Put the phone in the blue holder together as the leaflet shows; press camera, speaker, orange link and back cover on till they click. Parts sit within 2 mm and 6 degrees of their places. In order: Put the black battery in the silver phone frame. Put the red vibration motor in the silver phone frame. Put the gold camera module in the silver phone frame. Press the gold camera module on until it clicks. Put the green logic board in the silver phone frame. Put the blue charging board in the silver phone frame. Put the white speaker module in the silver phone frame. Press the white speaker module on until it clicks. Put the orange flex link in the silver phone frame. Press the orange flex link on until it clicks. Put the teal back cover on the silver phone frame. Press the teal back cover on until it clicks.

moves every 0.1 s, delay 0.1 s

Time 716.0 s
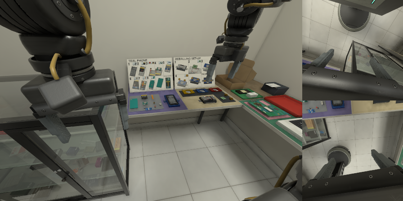C535 R574548358500600500596500528110e597483299 L471548289500600500404500472110e413472253 E483535

hold
R500498500 L500498500
R500493500e500493500 L500493500e500493500
R500486500e500485500 L500486500e500485500
R500478499e500478500 L500478500e500478500
R500473499e498475499 L500473499e501476498
R499470500e496474499 L500471499e501475497
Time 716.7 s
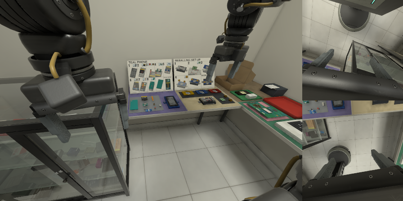C535 R574548358500600500596500528110e597482299 L471548289500600500404500472110e413472253 E483535

R499473500e498475500 L500474499e500476498
R500476500e500476500 L499476500e500476500
R501476500e500476500 L500476500e500476500
R501476500e500476500 L500476500e500476500
R500476500e500476500 L500476500e500476500
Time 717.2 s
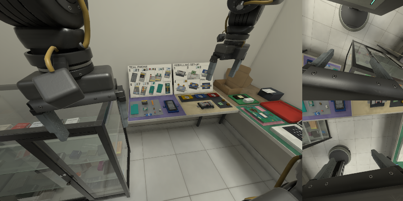C535 R574547358500600500596500529110e596482299 L470547289500600500404500472110e413472252 E483535

R499477499e500477500 L500476500e500476500
R499477500e501477500 L500478500e500477501
R500477500e501477500 L500478500e500477501
R501477500e500477500 L500477500e500477500
R500478500e501478500 L500478500e500478500
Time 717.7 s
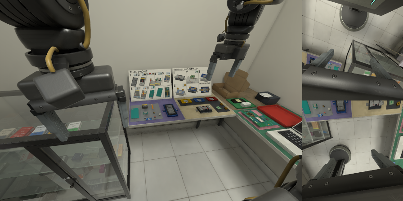C535 R574547358500600500596500528110e596482299 L471547289500600500404500472110e413472253 E483535

R500483500e504481502 L500483499e499480503
R500490500e505487502 L500491500e498486504
R500497500 L500497500e499494503
hold
hold
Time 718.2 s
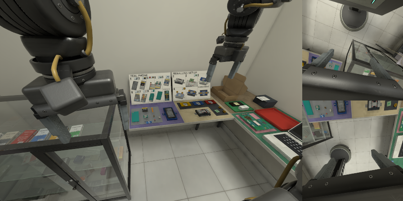C535 R574549358500600500596500528110e598483300 L471549289500600500404500472110e413472254 E483535

hold
hold
B500500499
R500500500 B503500493
B506500483
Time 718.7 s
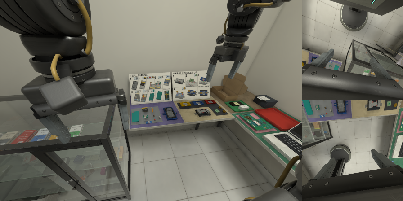C535 R574548358500600500596500528110e597483299 L471548289500600500404500472110e413472254 E483535

B511500471
R501501501 B515499461
B519499450
R502501501 L501500502 B521499442
R502500500 B524499435
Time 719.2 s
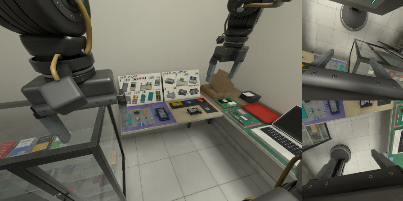C535 R574548358500600500596500528110e598483299 L471548289500600500404500472110e413472254 E483535

B527498428
B530498421
L501500501 B531498417
B532497416
R501500500 B531497415
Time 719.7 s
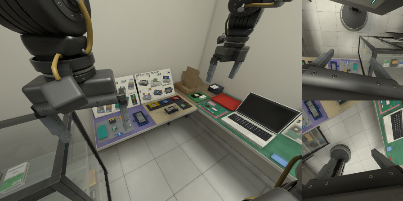C535 R575548358500600500596500528110e598483299 L471548289500600500404500472110e413472254 E483535

B531497417
B531498420
B529498424
B527498427
B525498433
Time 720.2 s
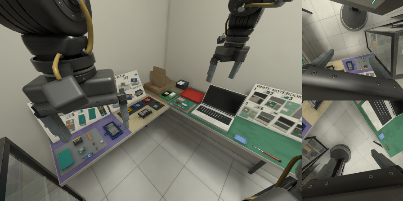C535 R575548357500600500596500528110e598483299 L471548289500600500404500472110e413472254 E483535

B522498442
R500499499 B519499451
R499499499 B515499461
R498499499 B511499471
L498500498 B506499481
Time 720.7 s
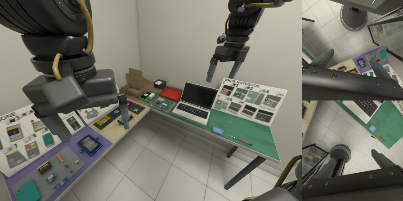C535 R575548357500600500596500528110e597483299 L471548289500600500404500472110e413472253 E483535

R499499499
R498499499
R498499499
hold
hold
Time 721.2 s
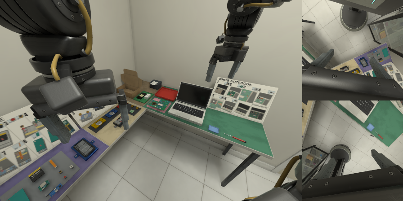C535 R574548358500600500596500528110e597483300 L471548289500600500404500472110e413472254 E483535

hold
hold
hold
hold
hold
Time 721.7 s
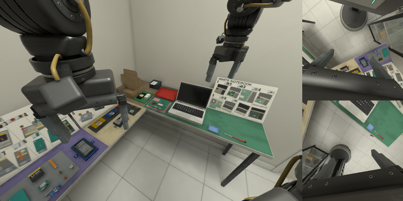C535 R574548358500600500596500528110e597483299 L471548289500600500404500472110e413472254 E483535

hold
E503501
E519505
E548514
E584524
E615533
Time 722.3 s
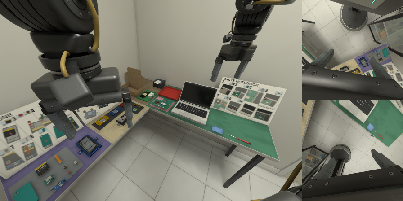C536 R582548353500600500597500522110e602482293 L474548291500600500402500478110e415472259 E487536

E634538
E639539
E629536
E604529
E568519
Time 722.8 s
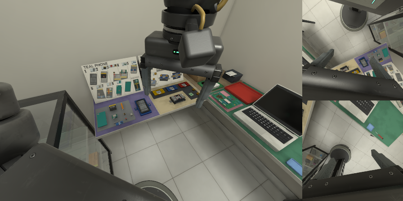C547 R640544281500600500591500460110e620479221 L516544295500600500409500541110e450468306 E524547

hold
hold
hold
hold
hold
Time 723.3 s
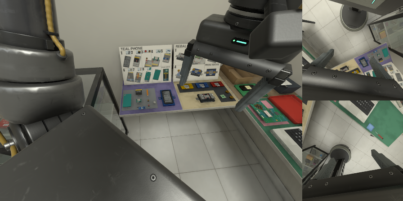C551 R648543247500600500579500439110e614477194 L531543290500600500421500561110e469467316 E537551

hold
L498504505500492500500
L496508511500484500500
L493514520500473500500
L490517526500465500500
L488522531500456500500
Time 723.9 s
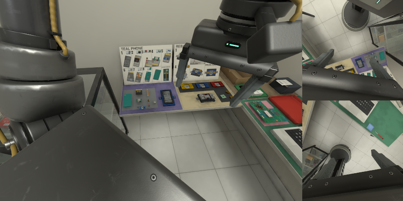C551 R648543247500600500579500439110e614478194 L530546294500600500411500546110e468469320 E537551

L487523533500452500500
L487525535500450500500e489516526
L487525535500450500500
L487525535500449500500
L487524535501449500500
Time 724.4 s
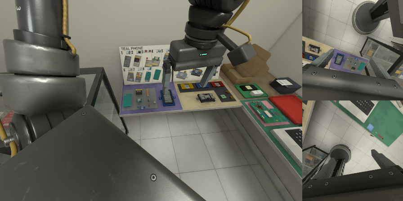C551 R648543247500600500579500439110e614477194 L524557310500600499405500469110e464477333 E537551

L487524535501449500500e488518521
L487525535501450500500e488517520
L487525535500449500500e487519520
L487525535500450500500e488520520
L487525535500449500500
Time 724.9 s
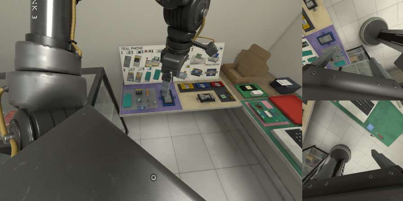C551 R648543247500600500579500439110e614477194 L518569327500600500460500408110e458486344 E537551

L487524535501449500500
L487525535501449500500
L487525535501450500500e488521515
L487525535500450500500e488520514
L487524535500449500500
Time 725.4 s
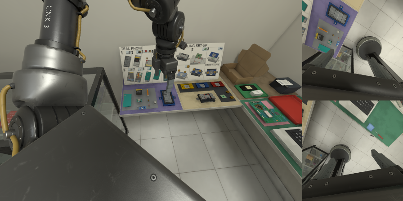C551 R648543247500600500579500439110e614477194 L512581344500600500543500410110e452497353 E537551

L487524535501449500500
L487525535501450500500
L487525535501450500500
L487525535501450500500e491521510
L487525534501450500500e492519508
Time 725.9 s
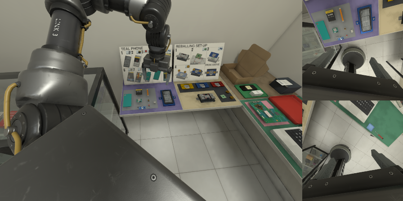C551 R648543247500600500579500439110e614478194 L506594361500600500596500473110e447508360 E537551

L488525534500449500500
L487525535500449500500
L487524535500449500500
L487524535501450500500
L488525535501450500500e499521507
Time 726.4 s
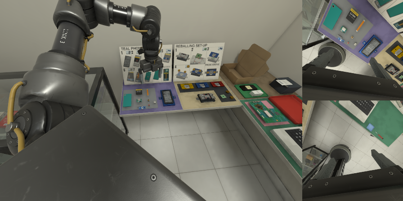C551 R648543247500600500579500439110e614477194 L500606378500600499584500555110e443519364 E537551

L488525535501450500500e500519506
L488524534501451500500e500518505
L489521530501456500500
L491518524500464500500
L494512517500475500500
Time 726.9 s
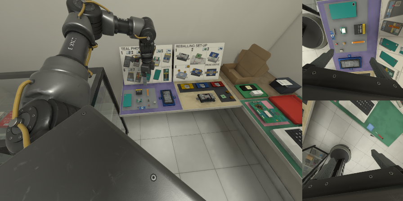C551 R648543247500600500579500439110e614478194 L494617394500600500517500599110e443528367 E537551

L496507510501485500500
L498502505501493500500
hold
L500500500
hold
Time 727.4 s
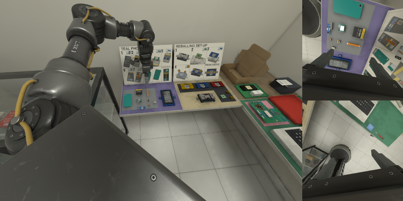C551 R648543247500600500579500439110e614478194 L492621400500600500491500600110e444532368 E537551

hold
L496508500500500500460
L490518501
L483530502
L480536503
L477541504
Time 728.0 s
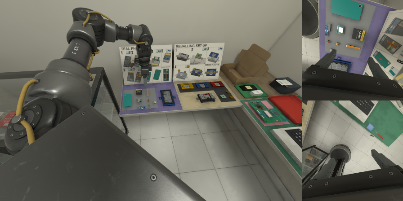C551 R648543247500600500579500439110e614478194 L489627400500600500491500600089e442536369 E537551

L478541503e491521501
L477541503e490519500
L479539503e491521500
L482531503e490521500
L488521502e492517500
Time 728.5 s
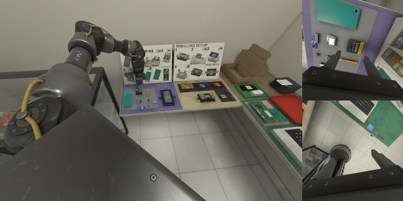C551 R648543247500600500579500439110e614477194 L478646402500600500491500600070e437546369 E537551

L494511501e495512499
hold
hold
hold
hold
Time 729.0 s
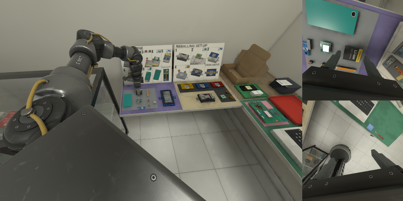C551 R648543247500600500579500439110e614478194 L475653402500600500491500600070e435552369 E537551

L499507500
L498513500
L498514499
L499508500
L501503500
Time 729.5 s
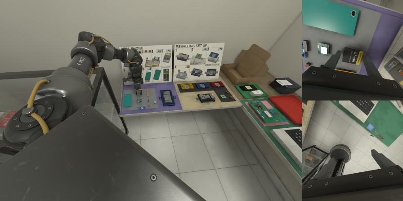C551 R648543247500600500579500439110e614478194 L475656402500600500491500600070e435554369 E537551

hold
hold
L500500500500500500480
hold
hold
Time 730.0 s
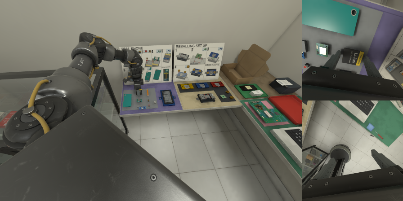C551 R648543247500600500579500439110e614478194 L475657402500600500491500600070e435554369 E537551

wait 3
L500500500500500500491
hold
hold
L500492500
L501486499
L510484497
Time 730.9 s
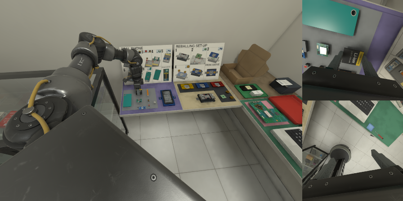C551 R648543247500600500579500439110e614478194 L475656402500600500491500600057e435554369 E537551

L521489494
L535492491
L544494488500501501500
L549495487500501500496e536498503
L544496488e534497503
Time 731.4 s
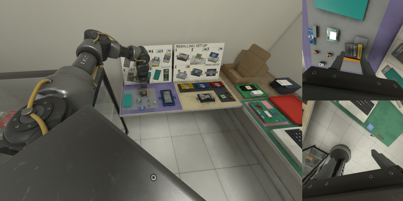C551 R648543247500600500579500439110e614478194 L489651398500600500491500600048e442552370 E537551

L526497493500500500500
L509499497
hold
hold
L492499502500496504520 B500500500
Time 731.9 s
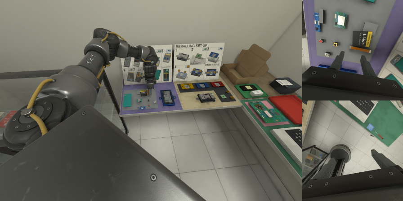C551 R648543247500600500579500439110e614478194 L498650396500600500492500600050e451551370 E537551

L485499503501493508500
L476503505501490510500
L472507506501490510500
L473510506501490511500
L481509504502491510500
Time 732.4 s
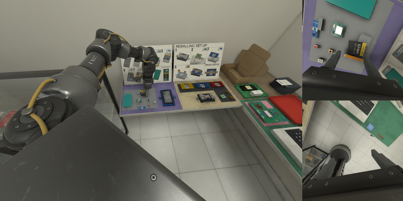C551 R648543247500600500579500439110e614478194 L489651398487599500479497598070e453552370 E537551

L490506502502494507500
hold
hold
hold
hold
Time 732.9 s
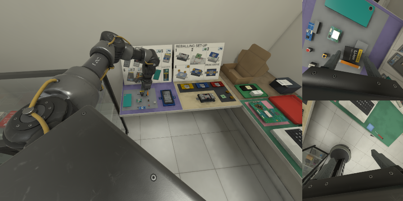C551 R648543247500600500579500439110e614478194 L485654399479598501473493596070e457554370 E537551

L499507500
L498513500
L497514499
L498509500501500499500
hold
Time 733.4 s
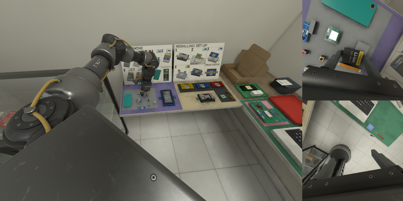C551 R648543247500600500579500439110e614478194 L484658399479598501473493596070e457556370 E537551

hold
hold
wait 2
L499500500500500500480
hold
hold
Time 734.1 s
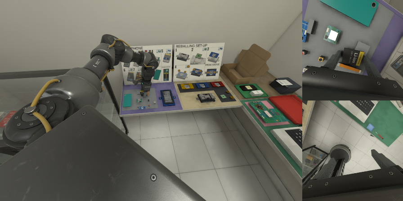C551 R648543247500600500579500439110e614478194 L484658399480598502473493596070e456557370 E537551

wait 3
L500500500500500500491
hold
hold
L498498500
L496495499
L496487500
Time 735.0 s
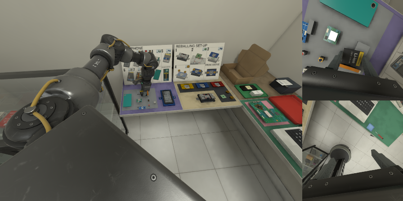C551 R648543247500600500579500439110e614478194 L484658399480598502473493596057e456556370 E537551

L500481499
L511482497499502498500
L522488494498504497500
L536493492498505496500e518494499
Re500500500 L545495490499505495500e525495498
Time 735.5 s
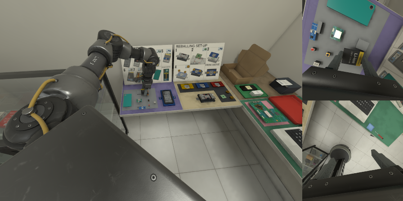C551 R648543247500600500579500439110e614478194 L488651397483598501476495597057e455552370 E537551

L549496488499505495500
L550496487499505494500
L549501486499505495500
L550502488499505494500
L550504488499505495500
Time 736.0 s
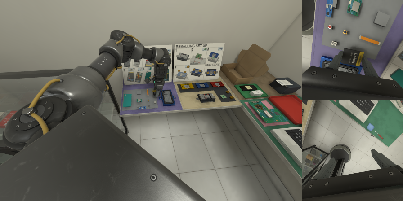C551 R648543247500600500579500439110e614478194 L512650391491600501484498599057e468552369 E537551

L548505489499505494500
L539505490500505495500
L528505493500504495500
L514506497500503496500
L505508499
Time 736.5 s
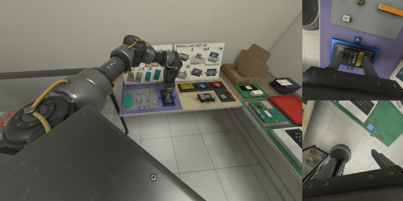C551 R648543247500600500579500439110e614478194 L531652387499600500491500600057e480556365 E537551

L500507500
Le502498500
hold
hold
hold
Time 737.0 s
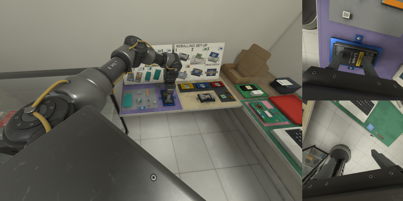C551 R648543247500600500579500439110e614477194 L531654386501600500492500600057e481556365 E537551

hold
hold
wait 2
L500501501
L500503501500499500500
L500503501
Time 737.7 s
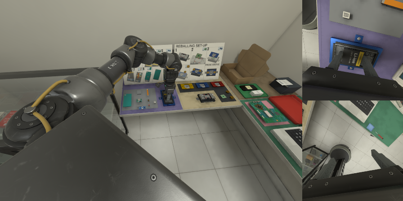C551 R648543247500600500579500439110e614477194 L531654387501600500492500600057e481556365 E537551

hold
hold
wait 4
L500500500500500500510
L500500500500500500507
hold
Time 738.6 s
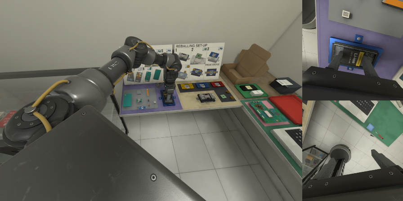C551 R648543247500600500579500439110e614477194 L531655387501600500491501600057e482557365 E537551

hold
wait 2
L500493500
L499488499500500500460
L491486495500500500460
L481490489500500501460
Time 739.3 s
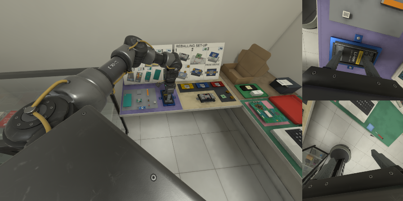C551 R648543247500600500579500439110e614477194 L531653387501600500491501600064e481555365 E537551

L469493483500500500466
L460495478500500500500
L455498476
L456500476
L456503475e456498503
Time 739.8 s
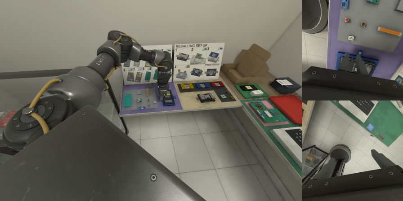C551 R648543247500600500579500439110e614477194 L517650379500600500491500600022e463552369 E537551

L457506476
L466507481
L476506487
L488504493
hold
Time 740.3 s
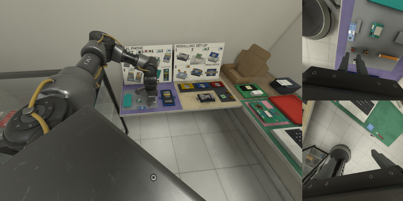C551 R648543247500600500579500439110e614478194 L499652369501600500491500600022e446553370 E537551

hold
hold
hold
L500506500
L500511500
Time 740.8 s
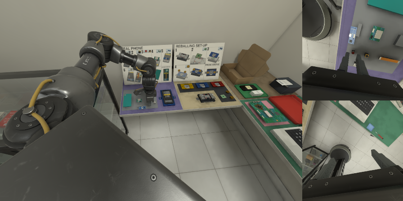C551 R648543247500600500579500439110e614477194 L498653368500600500491500600022e445553370 E537551

L500512500
L501507500
L501504500
hold
hold
